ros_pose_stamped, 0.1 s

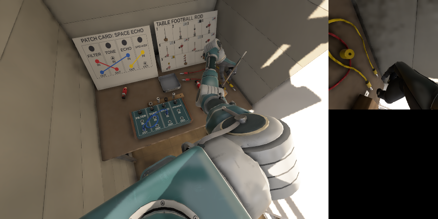R 355 -633 810, -64 14 -76, -18 -98 -3, 14, tips 15 26 124, 15 68 125, 7 44 74, -10 41 66, -21 39 59. Head -30 63. Camera 108 -37 1398, 39 -22 -89, -50 -87 0
pose: {position: {x: 0.3550, y: -0.6328, z: 0.8105}, orientation: {x: -0.934, y: 0.079, z: 0.345, w: 0.047}}
gripper: {position: 0.0144}
thumb: {thumb_x: 0.0147, thumb_y: 0.0262, thumb_z: 0.1240}
index: {index_x: 0.0151, index_y: 0.0677, index_z: 0.1251}
middle: {middle_x: 0.0065, middle_y: 0.0435, middle_z: 0.0742}
ring: {ring_x: -0.0098, ring_y: 0.0406, ring_z: 0.0660}
little: {little_x: -0.0215, little_y: 0.0392, little_z: 0.0592}
head: {pan: -0.522, tilt: 1.098}

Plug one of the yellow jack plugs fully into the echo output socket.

pose: {position: {x: 0.3476, y: -0.6320, z: 0.7998}, orientation: {x: -0.930, y: 0.116, z: 0.345, w: 0.059}}
gripper: {position: 0.0142}
thumb: {thumb_x: 0.0150, thumb_y: 0.0257, thumb_z: 0.1241}
index: {index_x: 0.0148, index_y: 0.0676, index_z: 0.1251}
middle: {middle_x: 0.0064, middle_y: 0.0438, middle_z: 0.0736}
ring: {ring_x: -0.0099, ring_y: 0.0407, ring_z: 0.0657}
little: {little_x: -0.0209, little_y: 0.0395, little_z: 0.0583}
